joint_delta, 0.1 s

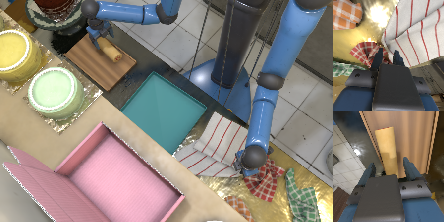R joints 52 4 107 0 -111 -128, 311 -512 928, 0 -1 -100, 97 -25 0, 80. L joints 13 14 92 0 -105 -55, 507 317 913, 0 0 -100, -66 -75 0, 32. Torso joints 766. Base. Camera 769 198 2078, -25 -22 -94, -53 85 -5

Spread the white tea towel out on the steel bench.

L496504510500486419500 B500500500
